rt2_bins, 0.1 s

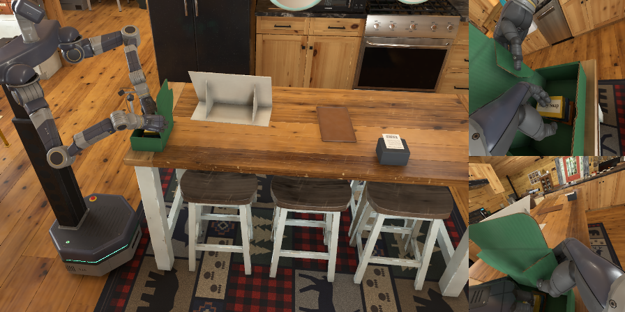R 562 -57 157, 0 82 -57, 100 1 1, 22, tips 14 18 124, 21 55 126, 4 55 126, -13 59 121, -28 57 109. L 472 23 70, -1 2 -100, -65 76 3, 41, tips 15 -19 124, 24 -76 125, 6 -75 125, -10 -40 66, -21 -39 59. Base. Camera 1121 -1545 1170, -11 77 -62, 99 13 -2

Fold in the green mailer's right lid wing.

0 128 129 128 128 128 128 235 129 137 126 128 123 127 128 127 127 128 128 128 128 128 128 128 128 128 128 128 128 140 128 128 128 128 128 128 128 128 128 128 128 128 128 128 128 128 128 128
